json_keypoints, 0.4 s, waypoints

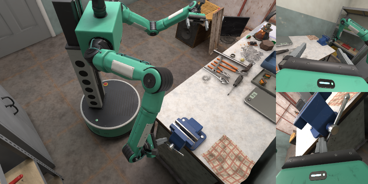R 453 -562 787, 78 50 -37, 30 -82 -48, 0. L 644 111 1033, 1 -100 -7, -100 -2 9, 110. Camera 344 -945 1703, -5 60 -80, 100 8 0
{"right": {"points": [359.0, -622.1, 831.0, 449.9, -553.5, 791.7, 455.9, -570.0, 782.1]}, "left": {"points": [642.6, 230.9, 1041.3, 579.6, 109.8, 1038.6, 709.1, 112.6, 1027.0]}}

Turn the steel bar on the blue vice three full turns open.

{"right": {"points": [413.1, -680.1, 794.9, 503.1, -610.9, 754.9, 509.4, -628.0, 744.8]}, "left": {"points": [642.9, 230.6, 1041.1, 580.0, 109.5, 1038.4, 709.4, 112.3, 1026.9]}}
